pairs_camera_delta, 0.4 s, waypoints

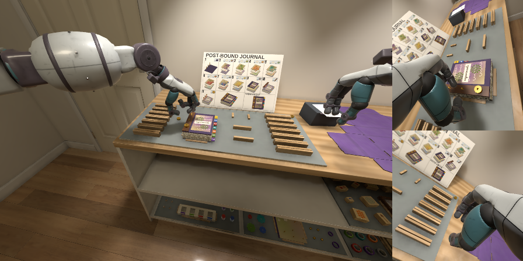R 449 -52 464, 0 79 61, 19 -60 78, 40, tips 22 28 153, 30 88 154, 6 88 154. L -56 -72 624, -3 79 61, -92 22 -33, 15, tips 24 -33 133, 26 -84 136, 9 -54 91. Base. Camera 413, 0 -79 -61

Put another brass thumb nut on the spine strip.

R: position x=+0 y=+0 z=+0 grip=+1 thumb thumb_x=+0 thumb_y=+0 thumb_z=+0 index index_x=+0 index_y=+0 index_z=+0 middle middle_x=+0 middle_y=+0 middle_z=+0 | L: position x=-18 y=-26 z=+34 rotation rx=+1.9 ry=-24.8 rz=-21.4 grip=+1 thumb thumb_x=+1 thumb_y=+1 thumb_z=+1 index index_x=+0 index_y=+1 index_z=+0 middle middle_x=-1 middle_y=+0 middle_z=+2 | base forward=+0 left=+0 turn_left=+0.0
